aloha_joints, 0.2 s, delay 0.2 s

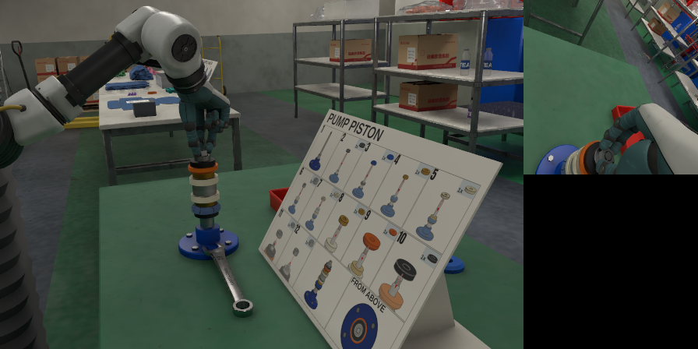R joints 23 28 101 54 -94 -35, 496 -293 1003, -1 -1 -100, 66 75 -1, 11, tips 17 33 124, 24 58 125, 6 61 125, -10 42 58, -22 41 53. Torso joints 444. Base. Camera 265 -1150 1209, 36 89 -29, 92 -39 -4
[0.404, 0.482, 1.770, 0.944, -1.647, -0.606, 0.12, 0.017, 0.033, 0.124, 0.024, 0.058, 0.125, 0.006, 0.061, 0.125, -0.010, 0.042, 0.058, -0.022, 0.041, 0.053, 0.444, 0.000, 0.000, 0.000]

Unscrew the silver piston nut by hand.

[0.534, 0.471, 1.582, 1.107, -1.825, -0.988, 0.00, 0.013, 0.040, 0.122, 0.023, 0.057, 0.125, 0.006, 0.057, 0.124, -0.010, 0.042, 0.057, -0.021, 0.041, 0.052, 0.444, 0.000, 0.000, 0.000]
